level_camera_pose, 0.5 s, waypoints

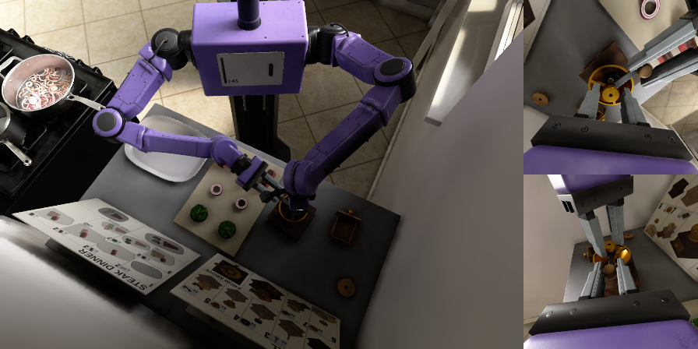R 35 932 340, 77 31 -55, -58 -1 -82, 25. L 85 922 301, 0 100 0, -6 0 100, 38. Base. Camera 1074, -1 92 40, 100 1 0
R509733335577531445442499418025 L521731325500600500494500600038 B500500500

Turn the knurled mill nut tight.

L521731325500600500404500526038
